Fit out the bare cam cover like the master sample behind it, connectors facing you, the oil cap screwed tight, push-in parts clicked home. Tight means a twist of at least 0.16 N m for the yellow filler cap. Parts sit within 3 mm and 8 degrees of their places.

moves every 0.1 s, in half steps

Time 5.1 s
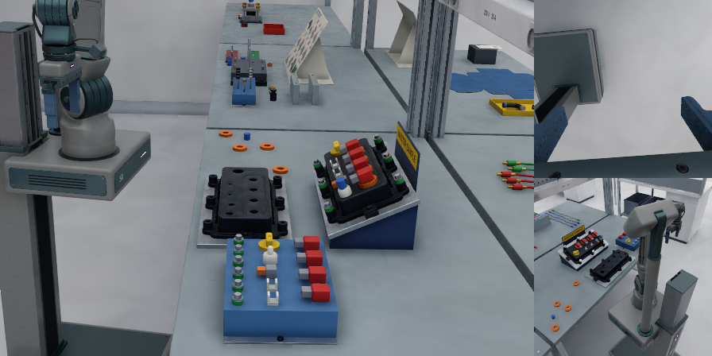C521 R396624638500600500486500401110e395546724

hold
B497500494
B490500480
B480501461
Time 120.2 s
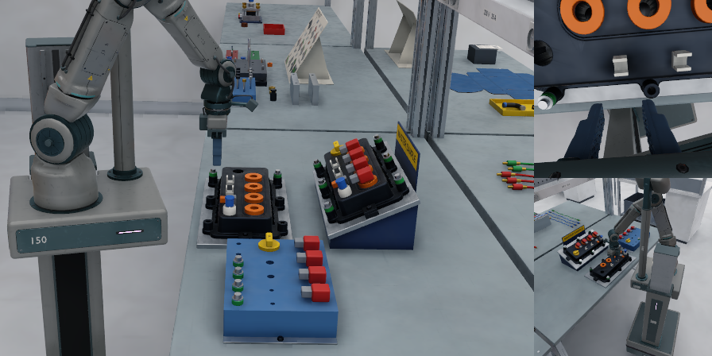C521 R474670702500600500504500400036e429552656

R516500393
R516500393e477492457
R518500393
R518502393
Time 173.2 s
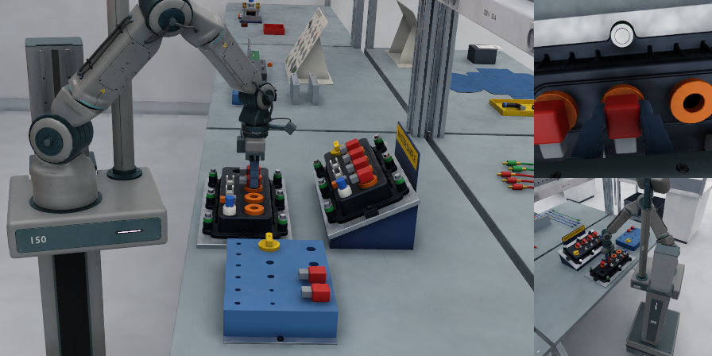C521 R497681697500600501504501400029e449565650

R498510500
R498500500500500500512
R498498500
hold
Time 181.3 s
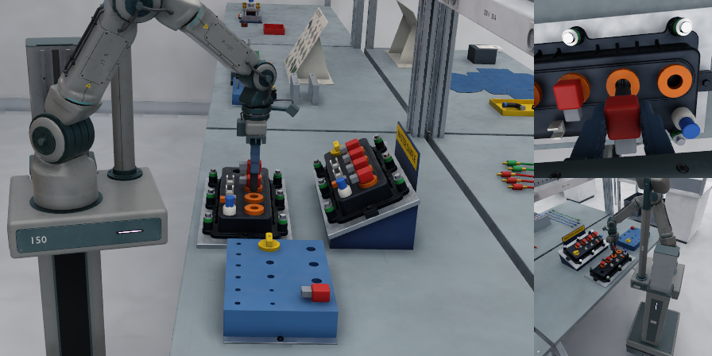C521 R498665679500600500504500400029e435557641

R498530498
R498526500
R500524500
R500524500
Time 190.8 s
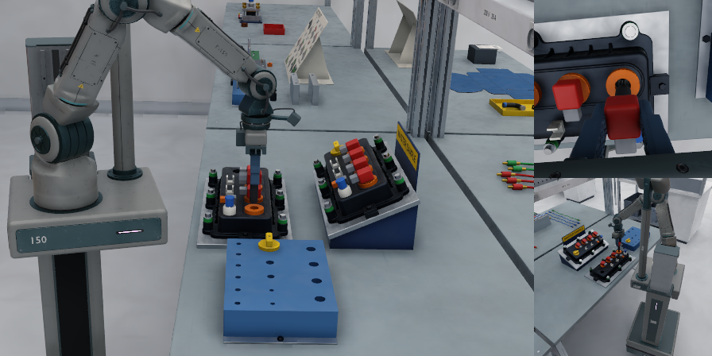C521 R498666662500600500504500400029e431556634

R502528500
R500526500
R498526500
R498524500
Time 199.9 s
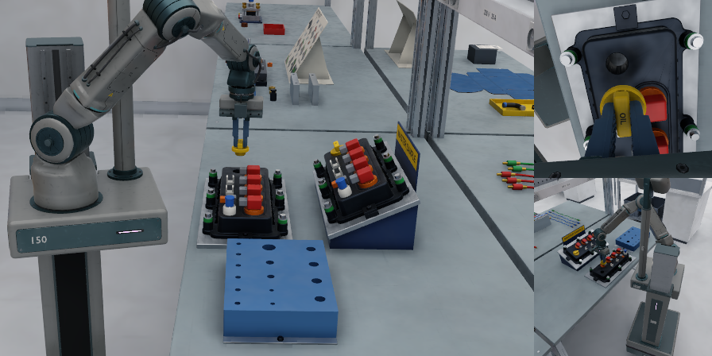C521 R487666724500600499600500499013e453568653

R494556536
R496540514
R498520502
hold
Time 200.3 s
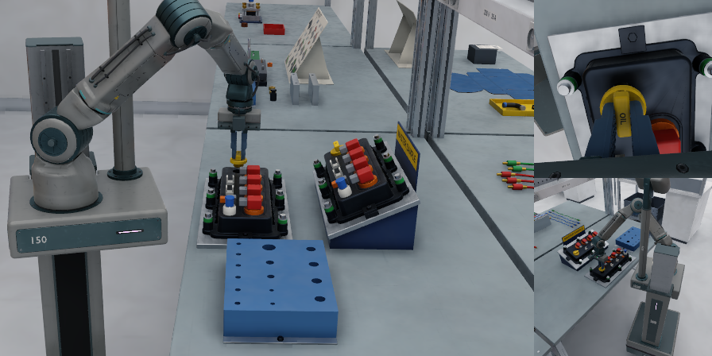C521 R486675729500600500600500499013e457573658

R500500500500502500500
hold
hold
R498510500
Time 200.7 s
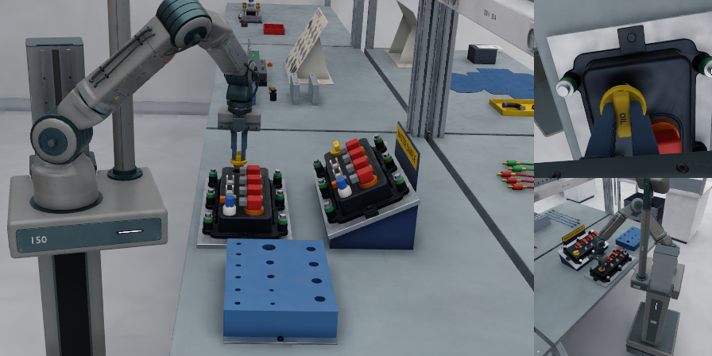C521 R486675729500600500600500498013e457573658

R498520502
R498524502
R500520500
R500516500
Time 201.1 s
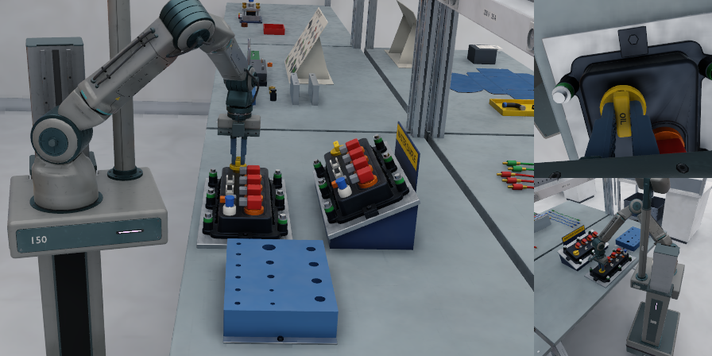C521 R486679729500600500600500498013e459575659

R500512500502506498500
R498508500500528498500
R500506500500554500500
R500506500500580500500
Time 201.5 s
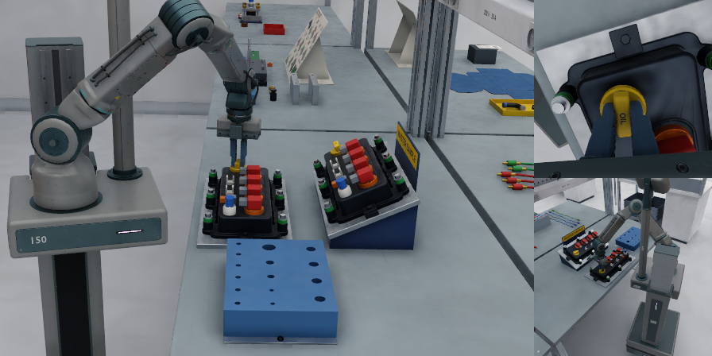C521 R486680730500600500598500478013e458573661

R500506500500600500500
R500506500500608500500e479482526
R500506500500608498500
R500506500500608498500
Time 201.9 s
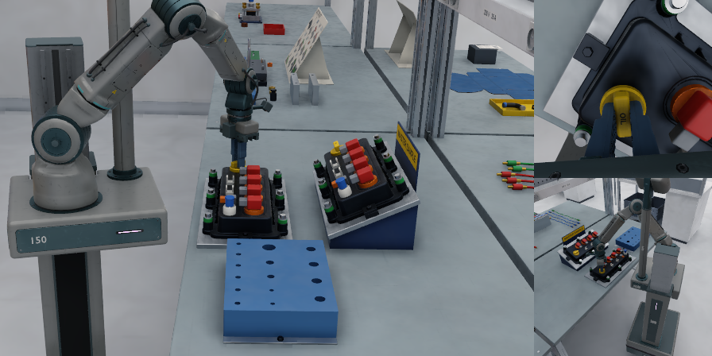C521 R486681730500600500557500418013e453569667

R500506500500608500500
R500506500500610498500
R500504500500610498500
R500504500500608500500
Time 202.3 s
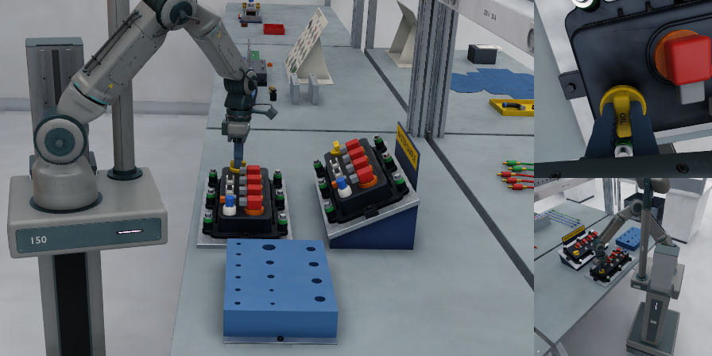C521 R486681729500600500482500402013e448566673

R500504500500608500500
R500504500500610498500
R500504500498610500500
R500504500498608500500e483496526
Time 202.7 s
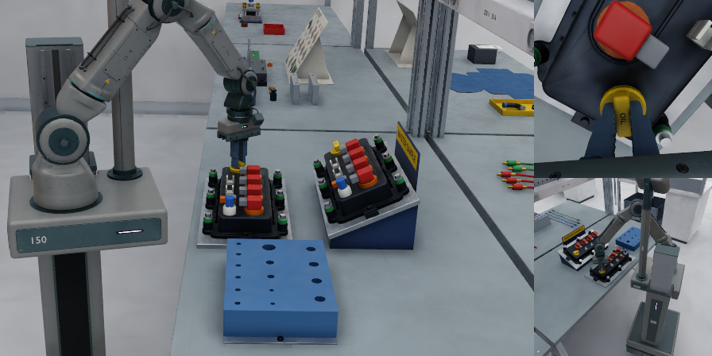C521 R486681729500600500417500444013e443563680

R500502500498604498500
R500500500500582500500
R500498500500552500500
R500496500498526500500
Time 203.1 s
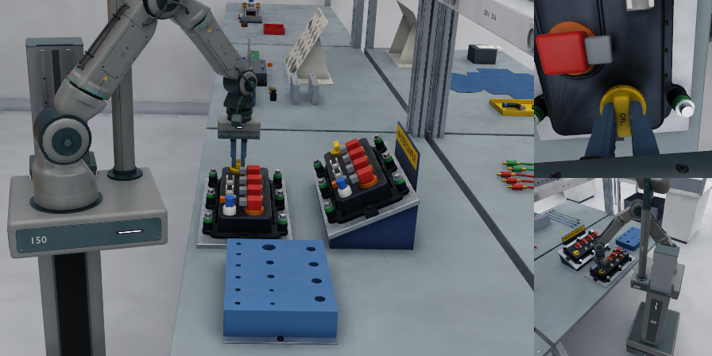C521 R486681729500600501400500499013e440563683

hold
hold
R500500500500500500500
hold
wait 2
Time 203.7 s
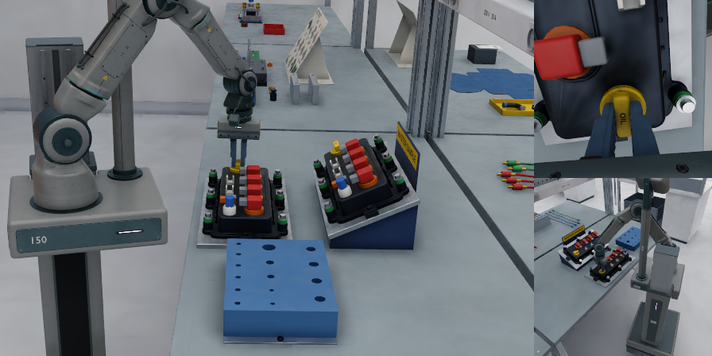C521 R486681729500600501400500503013e439563684

R500500500500500500517
hold
hold
hold
R498498500
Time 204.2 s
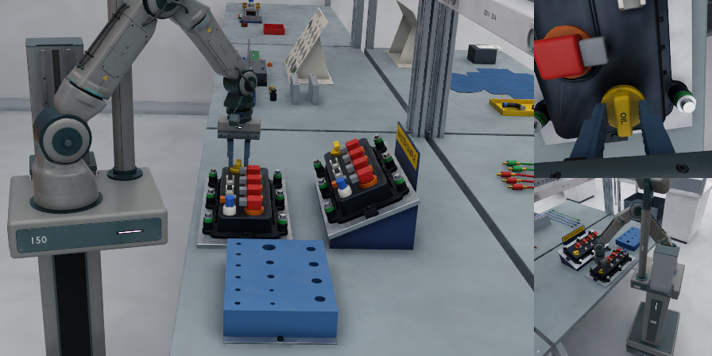C521 R486681730500600501400500503030e440563684

R498488500
R500474500498498500500
R500472500498476500500
R500480500500446500500
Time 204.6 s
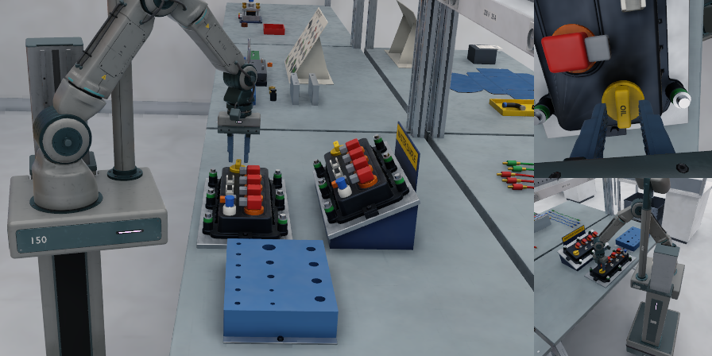C521 R486677730500600500400500496030e438561682

R500492500500418500500
R500498498500396500500
R500500500500384500500
R500500500500382500500
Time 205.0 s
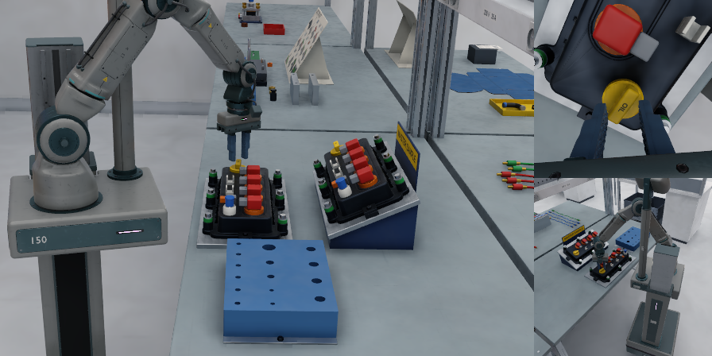C521 R486676729501600500427500432030e441562677

R500500500500382502500
R500500500500380502500
R500500500500380500500
R498500500500382500500
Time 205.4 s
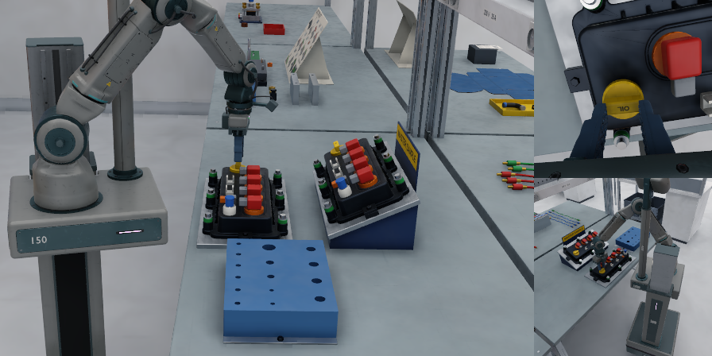C521 R486676729501600500506500400030e446564671

R498500500500382500500e530520463
R500500500500382502500
R500504498500382502500
R500508500500382500500
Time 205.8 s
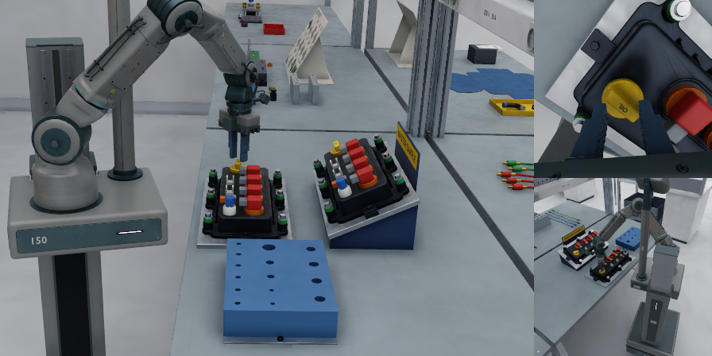C521 R486676729500600500580500440030e452568664

R500514500500396500500
R500520500500418500500
R500522500500450500500
R498518500500480500470
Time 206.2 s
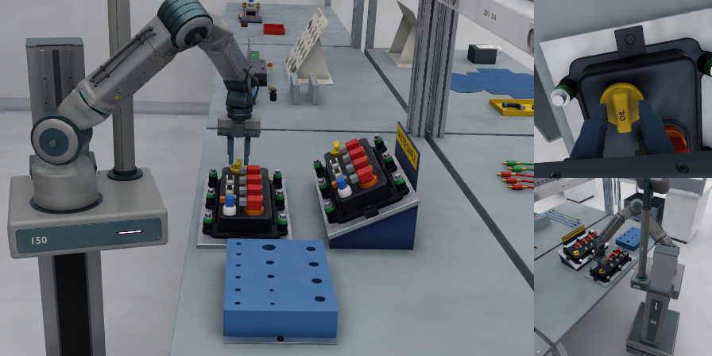C521 R486680729500600500600500496030e458574660

hold
R500504500
hold
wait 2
R500504500500532500500
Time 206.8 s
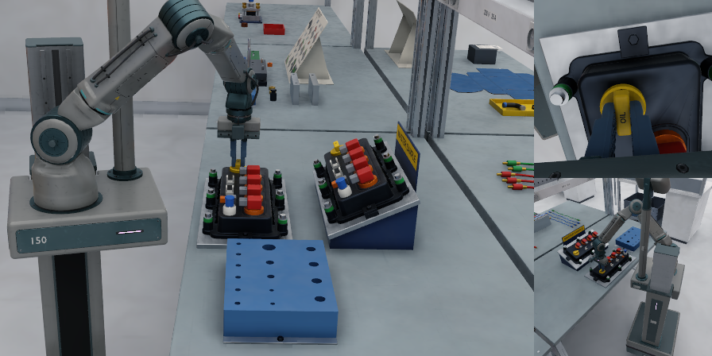C521 R486681729500600500600500498013e458574660

R500504500500566500500
R500504500500592500500
R500504500500608500500
R500502500500616500500e477480530
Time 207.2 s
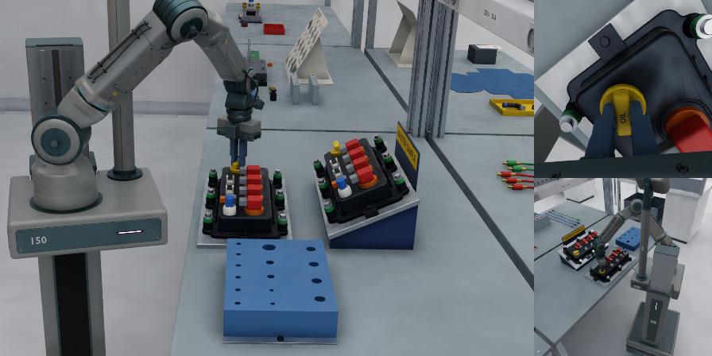C521 R486681729500600500581500442013e454570665

R500502500500616498500
R500502500500616498500
R500502500500616500500
R500502500500616500500
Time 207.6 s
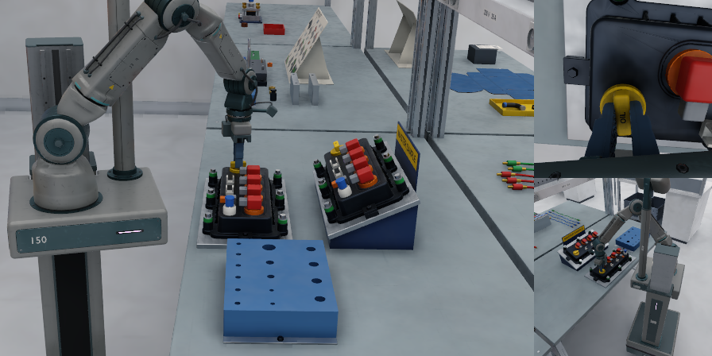C521 R486681729500600500511500401013e449566672

R500502500500616498500
R500500500500614498500
R500500500500612500500
R500500498498602500500
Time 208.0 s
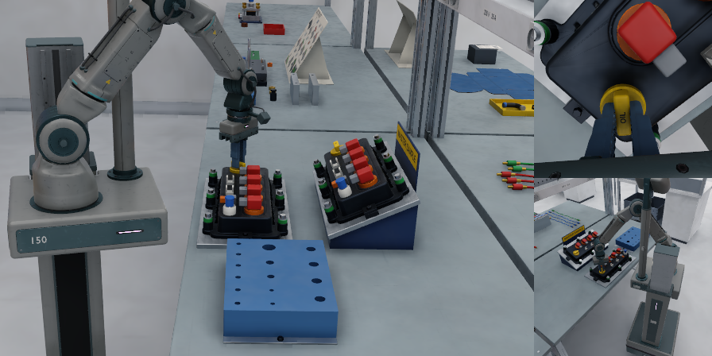C521 R486681730500600501433500425013e443564678

R500500498498590498500
R500500498498574500500
R500500498498558500500
R500500498498546500500
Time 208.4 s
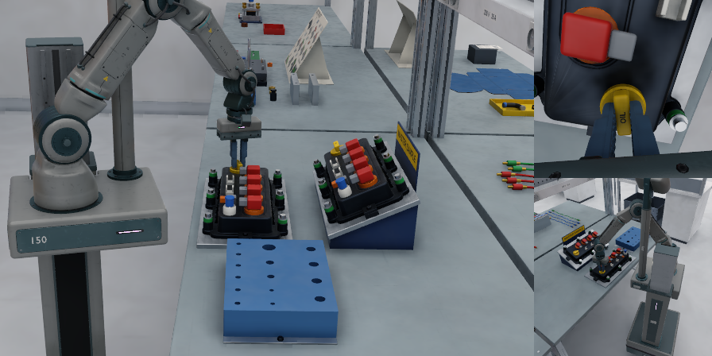C521 R486681730500600501404500472013e440563683

R500500498498538500500
R500498498498530500500
R500498498498522500500e500500502
R500498498498514500500
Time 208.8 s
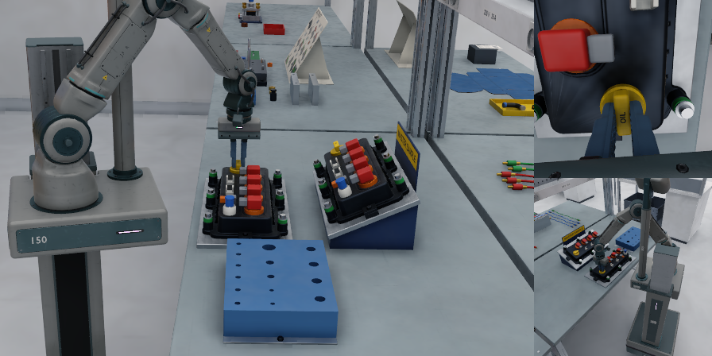C521 R486681730500600501400500494013e439563684

hold
hold
R500498498498502500512
hold
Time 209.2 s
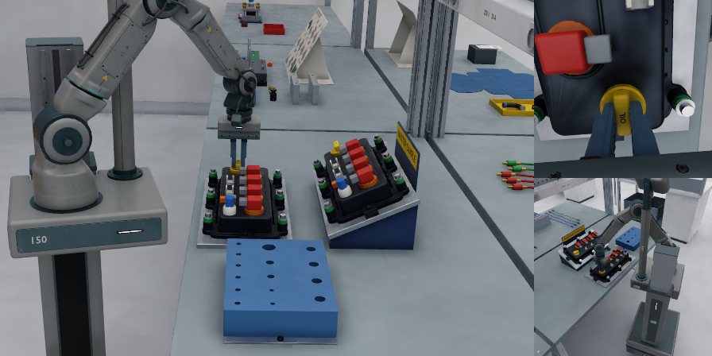C521 R486681730500600501400500496014e439563684

hold
R498500502500500500500
R500498502
R500484500
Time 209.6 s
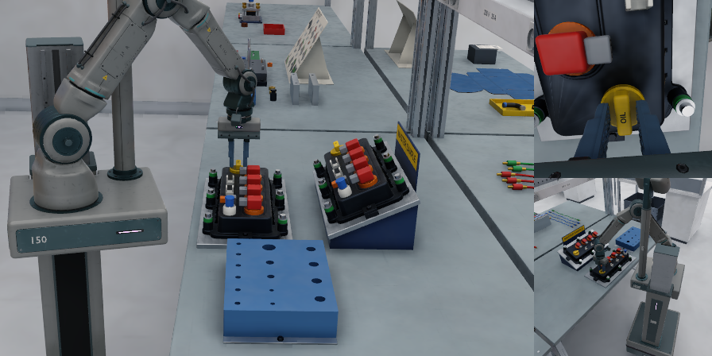C521 R486681729500600500400500497025e439562684

R498464500500500500535
R494438497
R491416495
R476410485
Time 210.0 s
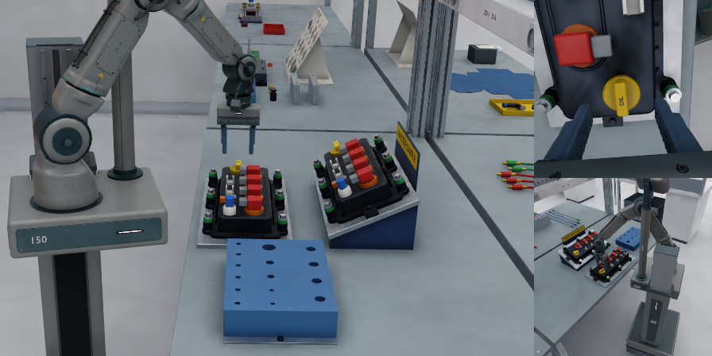C521 R485669729500600500400500497060e433557680

R460418477
R445436470
R439454467
R451476472
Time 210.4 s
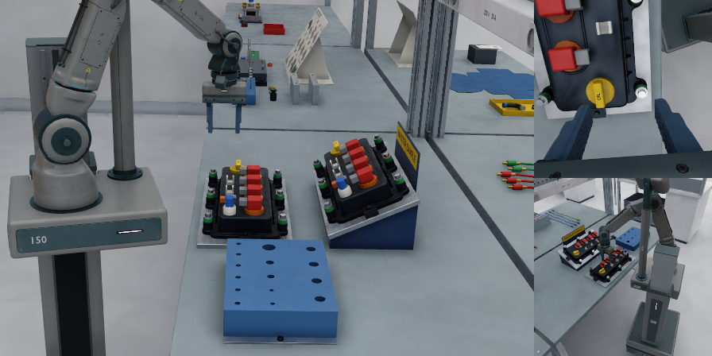C521 R475655723501600500400501497060e418549673

R470492482
R489500493
hold
R500500500
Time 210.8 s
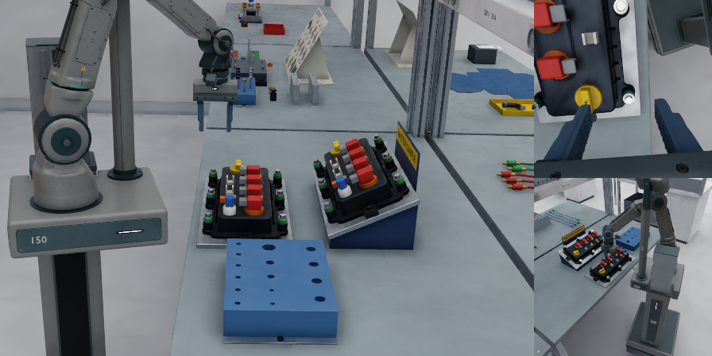C521 R471654721500600500400500497060e415548671

hold
hold
hold
hold
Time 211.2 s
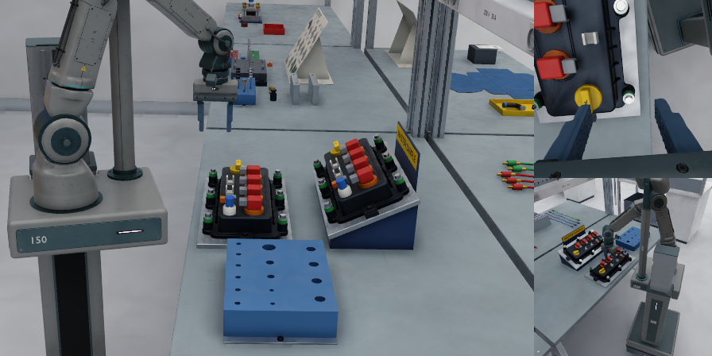C521 R471654721500600500400500497060e415548671

hold
hold
hold
hold
